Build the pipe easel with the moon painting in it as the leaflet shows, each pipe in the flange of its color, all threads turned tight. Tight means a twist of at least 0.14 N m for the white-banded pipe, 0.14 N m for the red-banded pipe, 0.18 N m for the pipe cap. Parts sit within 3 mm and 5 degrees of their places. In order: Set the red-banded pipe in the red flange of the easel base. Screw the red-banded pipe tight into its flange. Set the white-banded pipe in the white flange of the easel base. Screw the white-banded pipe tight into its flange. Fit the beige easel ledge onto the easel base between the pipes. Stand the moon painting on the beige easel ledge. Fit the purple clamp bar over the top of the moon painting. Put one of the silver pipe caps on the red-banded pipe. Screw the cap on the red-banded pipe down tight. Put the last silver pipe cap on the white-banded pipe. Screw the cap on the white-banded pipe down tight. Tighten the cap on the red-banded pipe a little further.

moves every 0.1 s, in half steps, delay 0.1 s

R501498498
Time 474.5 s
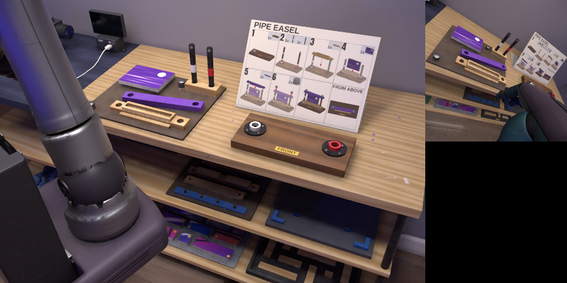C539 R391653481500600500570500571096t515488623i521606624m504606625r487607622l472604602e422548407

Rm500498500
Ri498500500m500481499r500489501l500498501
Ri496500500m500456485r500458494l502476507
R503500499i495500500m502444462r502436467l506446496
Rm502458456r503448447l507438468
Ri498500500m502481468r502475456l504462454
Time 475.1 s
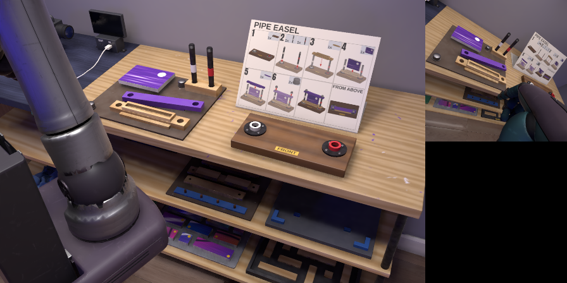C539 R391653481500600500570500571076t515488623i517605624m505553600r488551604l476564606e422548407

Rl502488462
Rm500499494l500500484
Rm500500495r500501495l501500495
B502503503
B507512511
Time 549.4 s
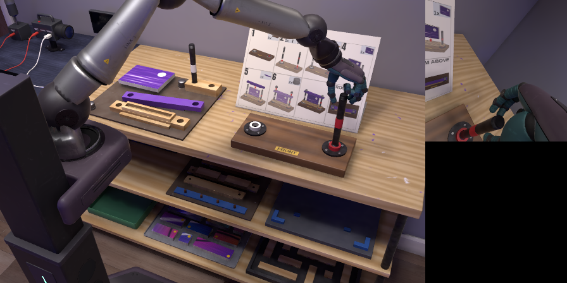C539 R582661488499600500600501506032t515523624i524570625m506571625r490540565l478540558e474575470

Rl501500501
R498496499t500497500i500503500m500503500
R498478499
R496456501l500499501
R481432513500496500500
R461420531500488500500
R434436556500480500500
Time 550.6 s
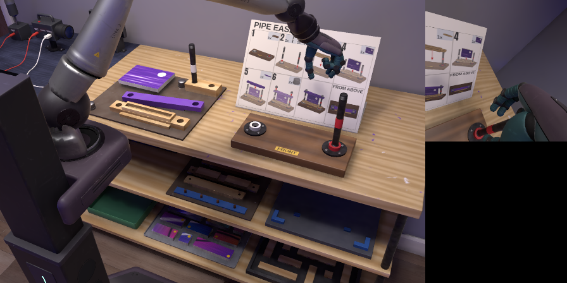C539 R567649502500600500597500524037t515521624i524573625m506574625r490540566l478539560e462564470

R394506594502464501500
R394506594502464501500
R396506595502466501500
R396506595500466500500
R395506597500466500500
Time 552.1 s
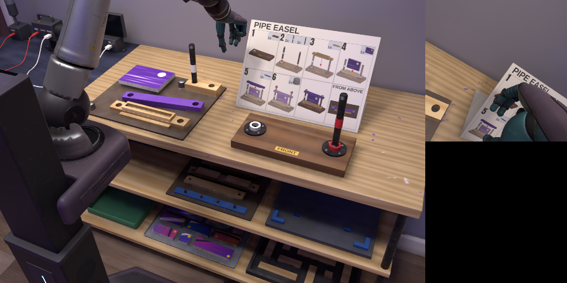C539 R506654560500600500556500583037t515521624i524573625m506574625r490540566l478539560e446556476

R396508595502466501500
R398506595502464501500
R399506592500466500500
R411504581500470500500
R429504563500476500500
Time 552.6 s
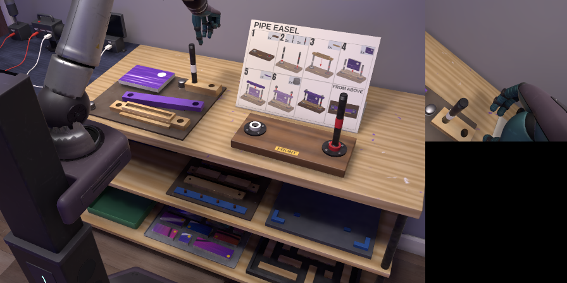C539 R486655579500600500535500594037t515521624i524573625m506574625r490540566l478539560e445560483

R454502540502484501500
R477500520
hold
hold
hold
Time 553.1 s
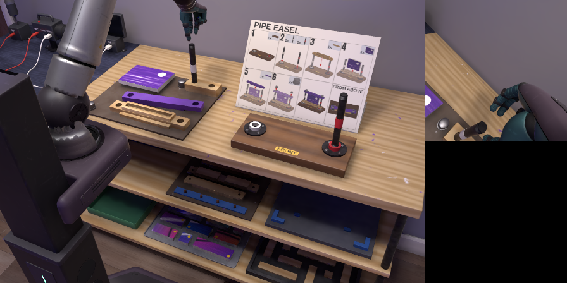C539 R476656588500600500524500597037t515521624i524573625m506574625r490540566l478539560e445562487

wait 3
R501498496
R503500497
hold
hold
R501498498
hold
hold
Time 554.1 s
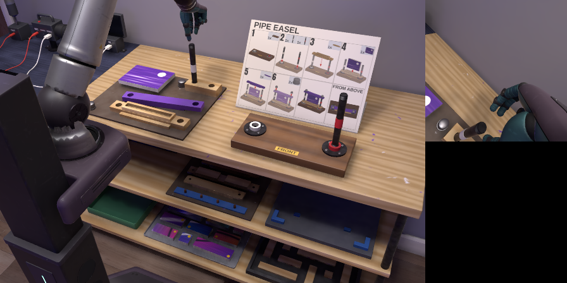C539 R477656588500600501524499597037t515521624i524573625m506574625r490540566l478539560e446562487

Rt500499500i499501501m500499500
Rt500493501i498509502m500491495
Rt500482502i496520502m499476479
Rt500473500i493527499m499474463
Rt500474497i494523496m501481459
Rm501493474
Ri498505498m501498486
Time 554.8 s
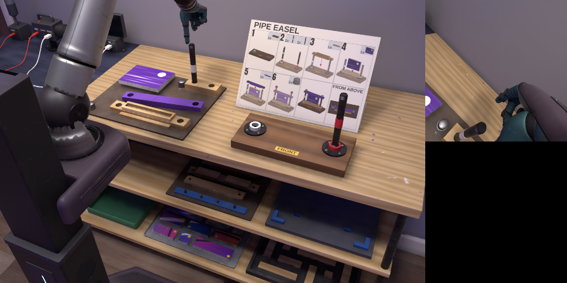C539 R477656588500600501524499597063t515495625i517600625m505545589r490540566l478539560e446562487

hold
Rm500500496
hold
hold
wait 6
R499512497t501515502i500484502
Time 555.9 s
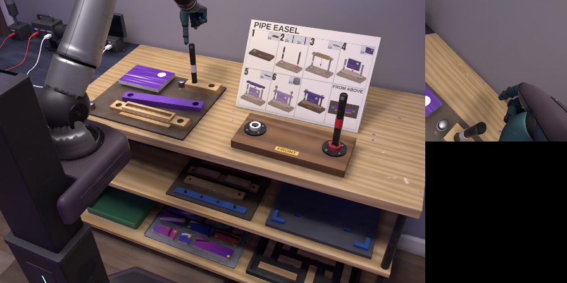C539 R477656588500600501524499597072t515488623i515605624m506544574r490540566l478539560e446562487

R497528497t501517502i500482502
R497550497498500499500t500515501i500484501
R497566497t500511500i500488500
R497566497t500511500i500488500
R499556497t500513500i500488500
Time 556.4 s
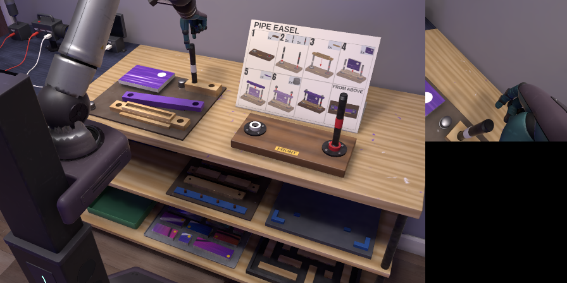C539 R476664588500600500524500597041t515507625i515583625m506544574r490540566l478539560e447564489

R501534496t500511500i500495500
R501516496t500503500
Rt500505499i500491499m500500499r500500499l500500499
Rt500502500i500497500m500500501l501500500
Rt501510498i501490498m500500499l500500499
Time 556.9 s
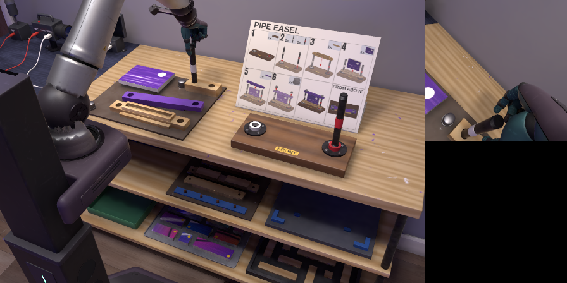C539 R476670588500600500524500597023t515519624i515572625m506544574r490540566l478539559e448567492

Rt500501500i500502500m500500501l500500501
Rt500509500i500490500
Rt499509501
Rt499510500i500490500
Rt500509500r500500501
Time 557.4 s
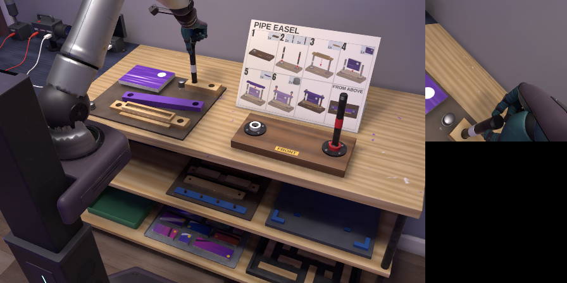C539 R476670588500600500524500597009t515529625i516563625m506543574r490540566l478539560e448567492

Rt500502499i500496499m500500499l501500499
Rt501508497i502489496m500500497r500500498l501500498
Rt502514495i503483494r500500497l501500497
Rt502516494m500500497
Rt502518494i502484494m500500497r500500497l501500497
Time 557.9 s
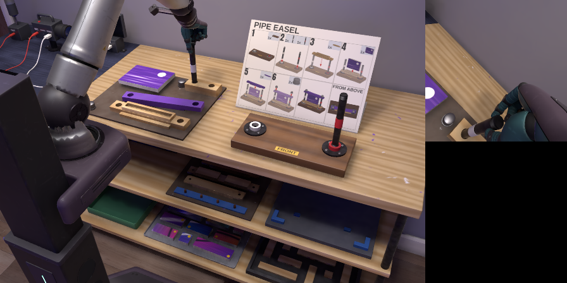C539 R476670588500600500524500597007t515530624i516561625m506544572r490540564l479539558e448567492

Rm500500497r500500497
Rm500500497l500500498
Rt502517495m500500497r500500497l500500498
hold
Rm500500497r500501497l500501498
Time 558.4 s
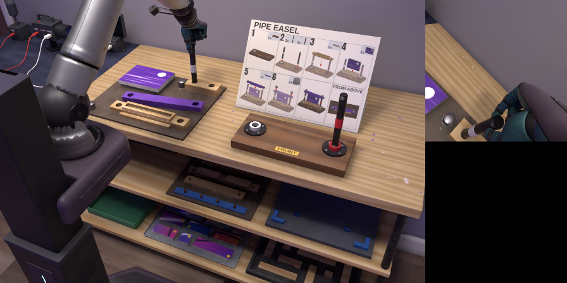C539 R476670588500600500524500597007t515531624i515561625m506544567r490540560l479539554e448567492

R499496497
R499484497m500500497l500501498
R501466498r499501498
R501442498
R504424493m500501499l500501499
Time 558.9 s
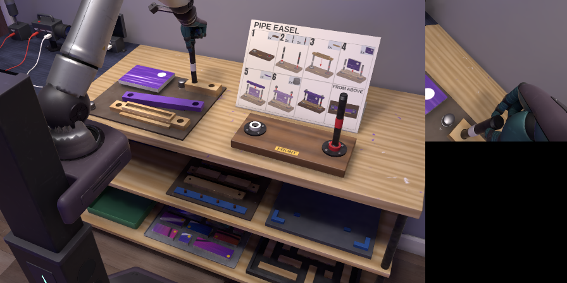C539 R476668588500600500524500597007t515531624i515561625m506544564r490541557l479540552e448566491

R521426467500504500500
R544440434500508500500m500501499r500502499
R564462405499514502500
R575480390499516502500
R579492385500518500500
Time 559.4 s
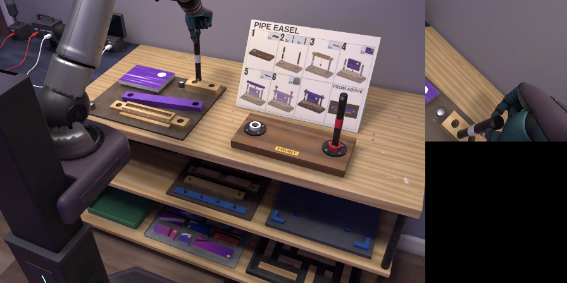C539 R483656578500600500529500596007t515531624i515561625m506545563r490543556l478541551e446560483

R580498381500518500500
R580498381500518500500
R581498379500518500500
R580498381500518500500
R580498381500518500500
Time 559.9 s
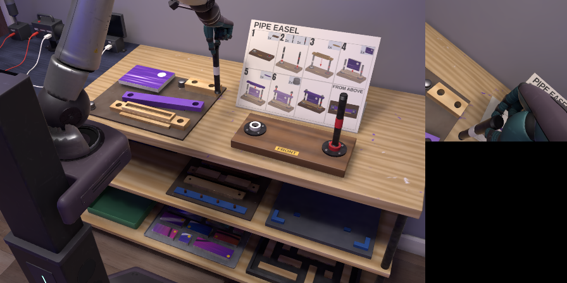C539 R499656555500600500541500591007t515531624i515561625m507545563r490543556l478541551e449556468

R580498381500518500500
R580498381499518502500
R580496381500518500500
R578498382500518500500
R570498392500516500500
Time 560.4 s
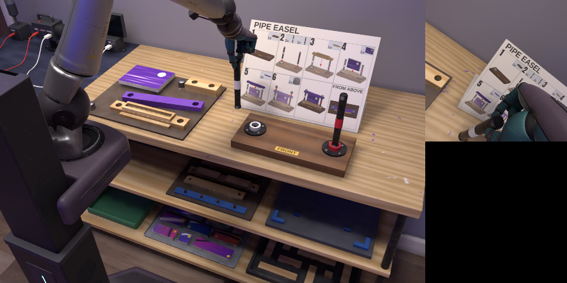C539 R515656532500600500552500586007t515531624i515561625m507545563r490543556l478541551e452554456

R562498406500514500500
R549498427500510500500
R537498445500508500500
R520496464
hold
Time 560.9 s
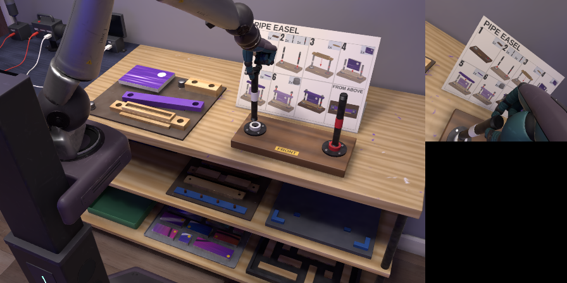C539 R526656516500600500559500581007t515531624i515561625m507545563r490543556l478541551e455555447

hold
R499498497
hold
hold
hold
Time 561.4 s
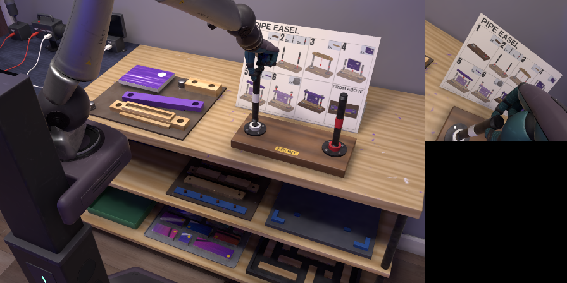C539 R527656514500600500559500581007t515531624i515561625m507545563r490543556l478541551e455555446

hold
R496496499
hold
hold
R496498499
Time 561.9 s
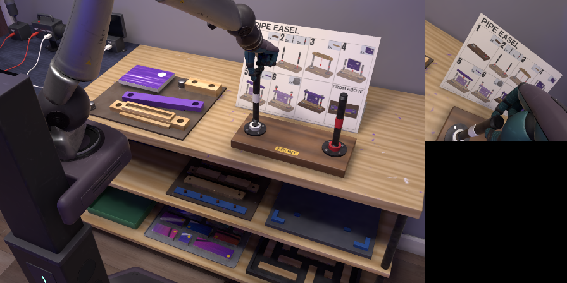C539 R527656515500600500559500581007t515531624i515561625m507545563r490543556l478541551e455555447

R499502497
R499506497
R499508497
R497508497
R497508497
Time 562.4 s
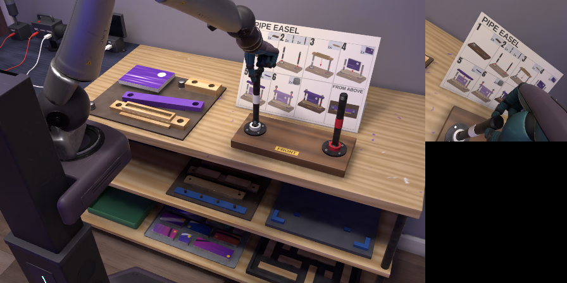C539 R527657514500600500559500581007t515531624i515561625m507545563r490543556l478541551e455555447

R497508497
R499508497
R499508497
R499508497
R498508499
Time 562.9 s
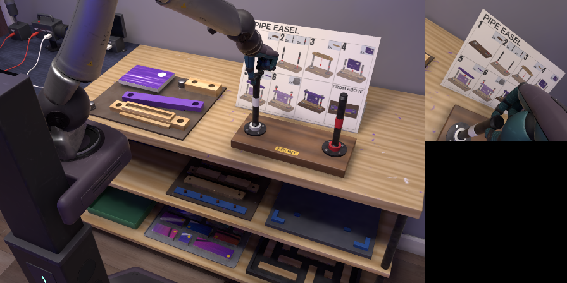C539 R527659514500600500559500581007t515531624i515561625m507545563r490543556l478541551e456556446

R498508499
R499496497
hold
Rt500517495i503484495
hold
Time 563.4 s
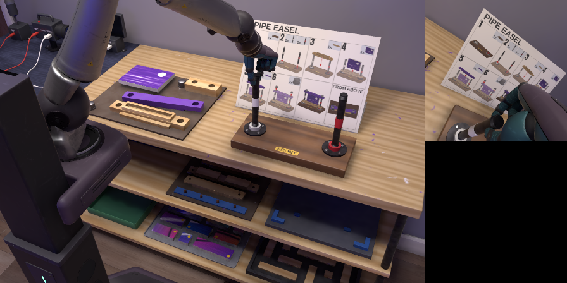C539 R527660515500600500559500581007t516531624i515561625m507545563r490543556l478541551e457556447

hold
hold
R496496499
R496496501
hold
hold
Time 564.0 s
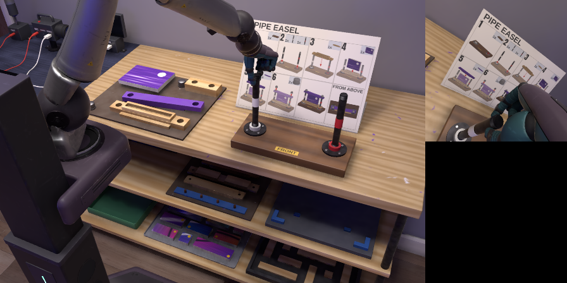C539 R526660514500600500559500581007t515531624i516562625m506545563r490543556l478541551e457556447

R496498499
hold
Rt501508498i501493498m500500501r500500501l500500501
Rt500496500i500504500m500500502r500499502l500499502
Rt499495500i502504500m500500503
Rt494497500i506502500m500500503r500499502l501499502
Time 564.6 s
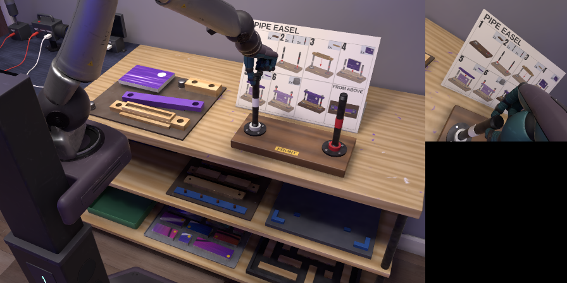C539 R526660515500600500559500581008t515530624i516563626m507545563r490543557l478541552e457556447

Rt489502500i511498500r500500502
Rt487506500i512494500m500500502r500500502l501500502
Rt491508500i508493500
Rt500510500i501491499m500500502r500500501
Rt508513499i494488497r500500501l500500501
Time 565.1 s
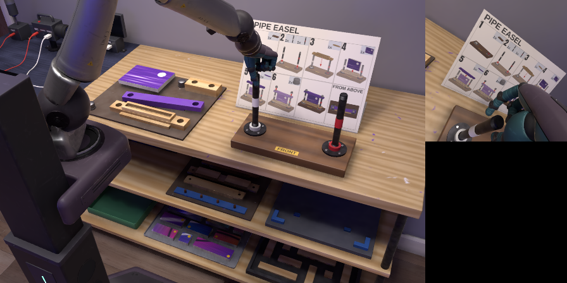C539 R526660515500600500559500581006t501532625i530560626m506545567r490542560l479540554e456556447

Rt512514498i492485495
Rt513509499i494490497
R498498499t513509498i495491496
Rt513509497i494490495
Rt513511497r500500501
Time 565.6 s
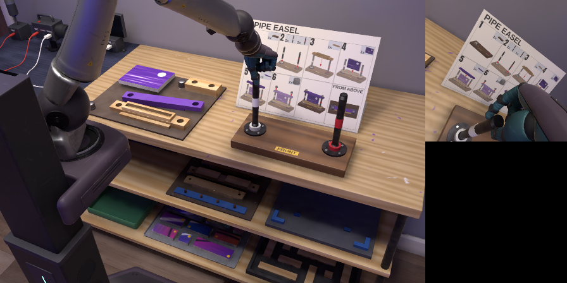C539 R526660515500600500559500581001t505535625i526556626m506545568r490542561l478540555e456556447

Rt513513496i495489495m500500501
Rt512514495i495488494
Rt512515494
Ri496486494
Ri498485495
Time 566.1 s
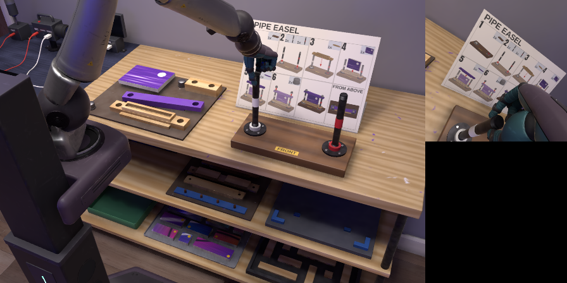C539 R526660515500600500559500581006t511531625i520560625m506545569r490542562l478540555e457556447

Rt503499500i497502500l500500501
Rt501496500i499504500
Rt499495500i500505500
Rt495497500i504503500
Rt489501500i509499500
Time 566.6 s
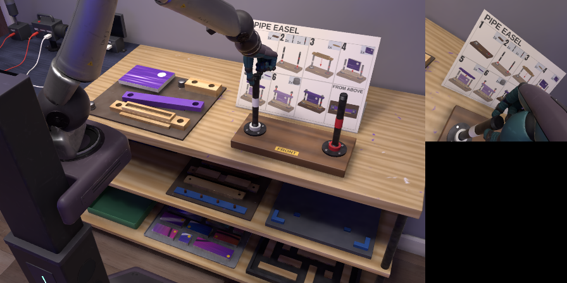C539 R526660515500600500559500581012t516528625i515565625m507545569r490542562l478540556e456556447

Rt486505500i513495500
Rt488508500i512493500
Rt496509499i505492499
Rt505512499i497489498
Rt511514498i492485496
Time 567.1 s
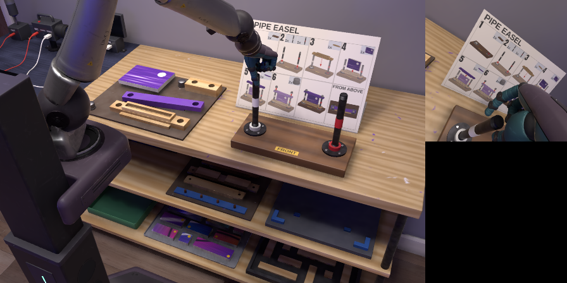C539 R526660515500600500559500581004t501533625i530559626m506545569r490542562l478540556e456556447

Rt514509499i494489496
Rt513509499i494490496
Rt513509498
Rt513511497i494490495
Rt513512496i494489495
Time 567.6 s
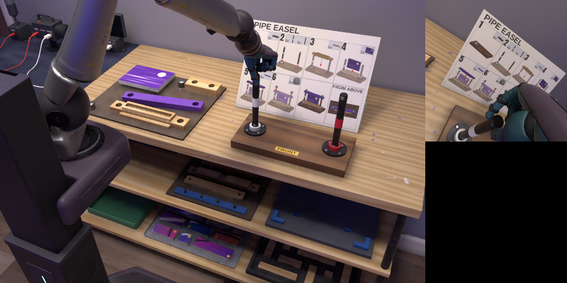C539 R526660515500600500559500581001t505534625i526556626m506545569r490542562l478540556e456556447

Rt513513495
Rt512515495i495487495
hold
Rt509517494
Rt503500499i497501499
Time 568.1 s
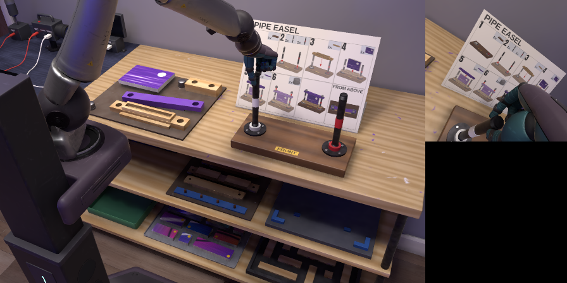C539 R526660515500600500559500581007t513531625i518560626m506545569r490542562l478540556e456556447

Rt502498499i498503499
Rt501496500i498505500
Rt498497500i501503500
Rt492499500i507501500
Rt487503500i512497500
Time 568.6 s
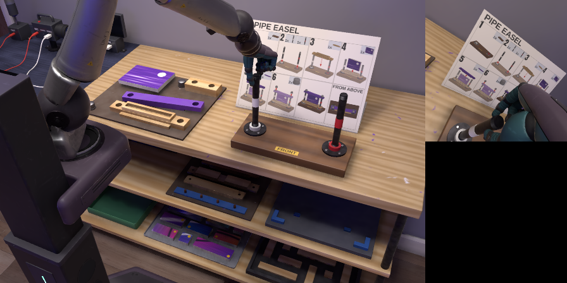C539 R526660515500600500559500581013t516528624i515565626m507545569r490542562l478540556e456556447

Rt486507500i513494500
Rt492508500i508492500
Rt501510499i500490498
Rt510513498i494486496
Rt512514498i492486495
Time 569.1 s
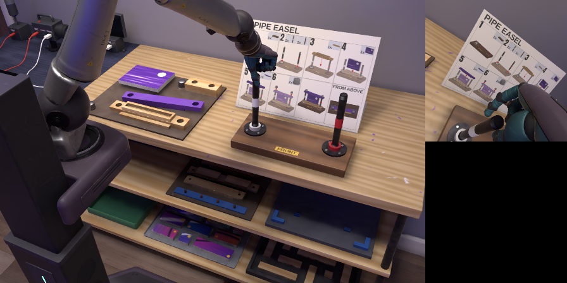C539 R526660515500600500559500581001t501535625i530557625m506545569r490542562l478540556e456556447

Rt513509499i494490497
hold
Rt514510498i495490496
Rt514511497i495490495
Rt513513495i494489494
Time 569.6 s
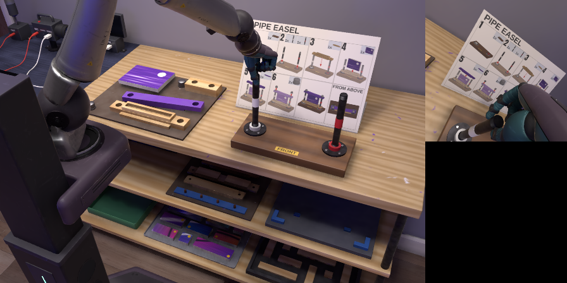C539 R526660515500600500559500581001t505534625i526556626m506545569r490542562l478540556e456556447

Rt513514495
Ri496487494
Rt510516495i497486495
Rt508517494
Rt502499499i497502500
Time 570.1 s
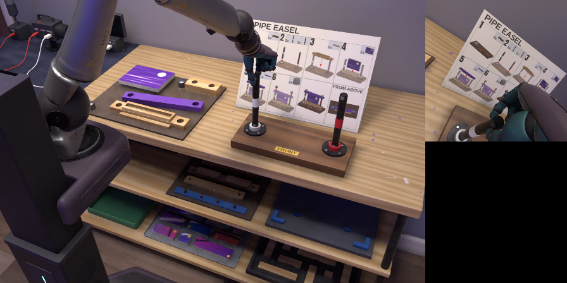C539 R526660515500600500559500581007t514531625i518561626m506545569r490542562l478540556e456556447

Rt500495500i499505500
R499500497t498495500i500505500
Rt493497500i505502500
Rt488502500i510498500
Rt485506500i513494500
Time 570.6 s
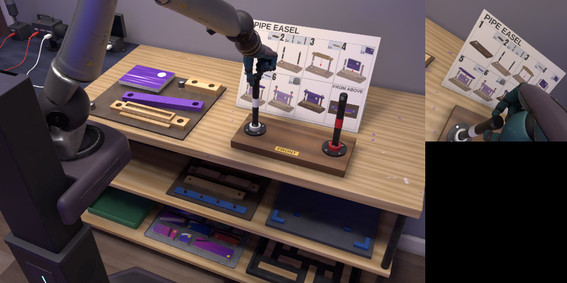C539 R526660515500600500559500581013t515527625i517566626m507545569r490542562l478540556e456556447

Rt489508500i510493500
Rt498509500i504492499
Rt507512499i496488497
Rt512514497i492485495
Rt514509499i494490497
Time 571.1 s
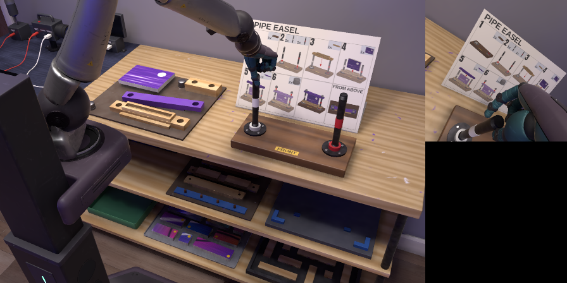C539 R526660515500600500559500581000t502535625i529555625m506545569r490542562l478540556e457556447

Rt513509498i495491496
Rt513510498i495491496
Rt513511497i495490495
Rt513512496i495489495
Rt513514495i495488494
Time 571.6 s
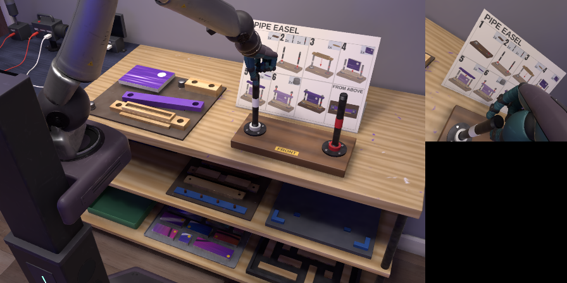C539 R526660515500600500559500581003t506533625i525557626m506545569r490542562l478540556e457556447

Ri495488495
Rt511516495i495487495
Rt510517494
Rt504500499i497502500
Rt501497499i499504500
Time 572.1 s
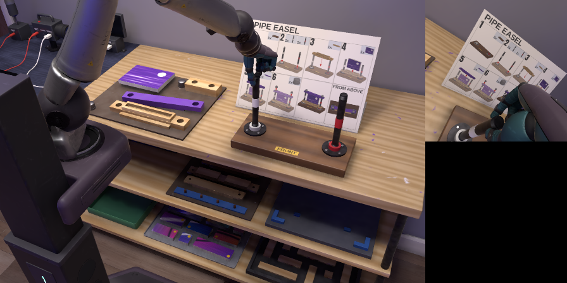C539 R526660515500600500559500581007t515531625i516561626m506545569r490542562l478540556e457556447

Rt500495500i500505500
Rt496497500i503503500
Rt490500500i508500500
Rt486504500i513496500
Rt487507500i513493500
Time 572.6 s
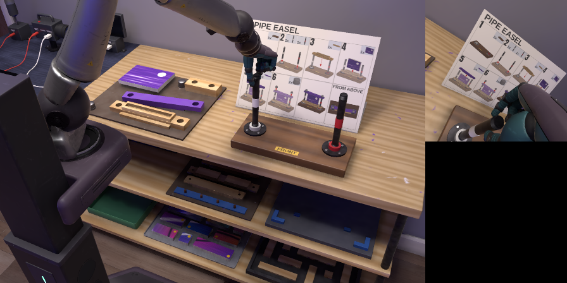C539 R526660515500600500559500581013t513527625i519565626m506545569r490542562l478540556e457556447

Rt494508500i507492499
Rt503511499i498489498
Rt510514498i492486496
Rt512514497i492486495
Rt513509499i494491496
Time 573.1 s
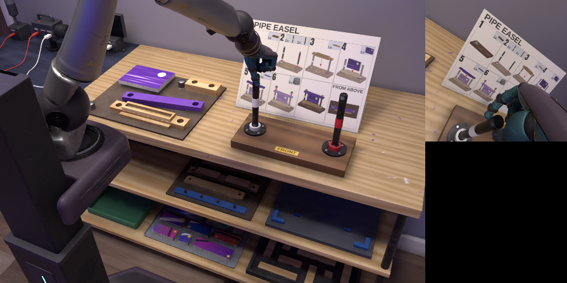C539 R526660515500600500559500581000t503536625i528555625m506545569r490542562l478540556e457556447

Rt514509498
Rt514510498
Rt512511496i495490495
Rt511513496i494490495
Rt511514495
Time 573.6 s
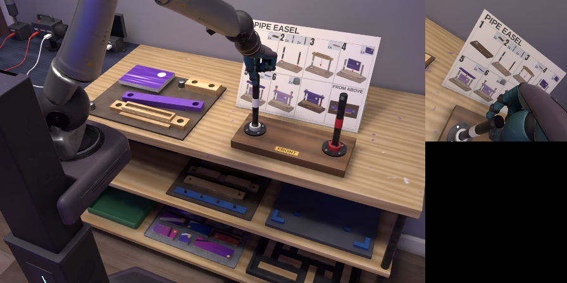C539 R526660515500600500559500581003t509533625i525557625m506545569r490542562l478540556e457556447

Ri496487495
Rt508517494
Ri499486495
Rt499497499i498503500
Rt497494500i498506500
